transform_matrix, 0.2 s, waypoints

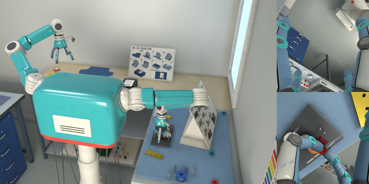R 273 -378 95, -1 0 -100, -1 100 0, 3, tips 0 -8 110, 88 0 115, 0 9 110, -87 0 116. L 416 308 486, 0 0 -100, 0 -100 0, 126, tips 0 73 123, 73 0 123, 0 -73 123, -73 0 123. Base. Camera -1098 -556 1175, 85 20 -49, 23 -97 0
right matrix: -1.000 -0.006 -0.012 0.273 -0.006 1.000 0.003 -0.378 0.011 0.003 -1.000 0.095; gripper: 0.003; thumb: 0.000 -0.008 0.110; index: 0.088 0.000 0.115; middle: 0.000 0.009 0.110; ring: -0.087 0.000 0.116
left matrix: 1.000 -0.001 -0.002 0.416 -0.001 -1.000 -0.002 0.308 -0.002 0.002 -1.000 0.486; gripper: 0.126; thumb: 0.000 0.073 0.123; index: 0.073 0.000 0.123; middle: 0.000 -0.073 0.123; ring: -0.073 0.000 0.123
base: 0.000 0.000 0.000

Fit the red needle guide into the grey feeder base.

right matrix: -1.000 -0.006 -0.011 0.273 -0.006 1.000 0.003 -0.379 0.011 0.003 -1.000 0.082; gripper: 0.000; thumb: 0.000 -0.003 0.106; middle: 0.000 0.001 0.105; ring: -0.091 0.000 0.113
left matrix: 1.000 -0.001 -0.002 0.416 -0.001 -1.000 -0.001 0.308 -0.002 0.001 -1.000 0.486
